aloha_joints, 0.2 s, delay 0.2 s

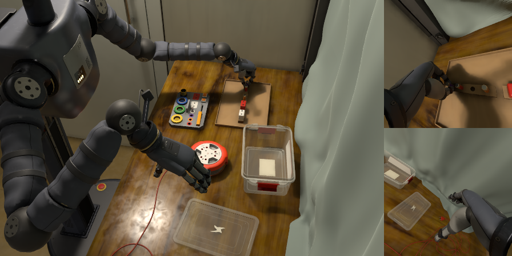R joints 49 61 -23 123 62 -98 40, 490 -312 383, 0 0 -100, 100 0 0, 96, tips 15 -12 123, 21 106 124, 4 106 125, -13 107 122, -28 104 102. L joints 19 30 -3 71 10 -55 31, 594 487 32, 5 3 -100, -85 -52 -6, 0, tips 15 -37 124, 16 -57 125, 7 -43 71, -9 -40 63, -21 -39 57. Torso joints 746. Base. Camera 646 -854 1123, -16 68 -72, 98 19 -4
[0.326, 0.529, -0.046, 1.243, 0.180, -0.954, 0.534, 0.00, 0.015, -0.037, 0.124, 0.016, -0.057, 0.125, 0.007, -0.043, 0.071, -0.009, -0.040, 0.063, -0.021, -0.039, 0.057, 0.858, 1.072, -0.401, 2.146, 1.078, -1.707, 0.695, 1.00, 0.015, -0.012, 0.123, 0.021, 0.106, 0.124, 0.004, 0.106, 0.125, -0.013, 0.107, 0.122, -0.028, 0.104, 0.102, 0.746, 0.000, 0.000, 0.000]

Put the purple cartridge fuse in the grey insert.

[0.325, 0.536, -0.042, 1.269, 0.186, -0.980, 0.533, 0.00, 0.016, -0.047, 0.120, 0.017, -0.048, 0.122, 0.007, -0.043, 0.067, -0.009, -0.040, 0.059, -0.021, -0.039, 0.055, 0.857, 1.073, -0.400, 2.146, 1.079, -1.707, 0.695, 1.00, 0.015, -0.012, 0.123, 0.021, 0.106, 0.124, 0.004, 0.106, 0.125, -0.013, 0.107, 0.122, -0.028, 0.104, 0.102, 0.746, 0.000, 0.000, 0.000]
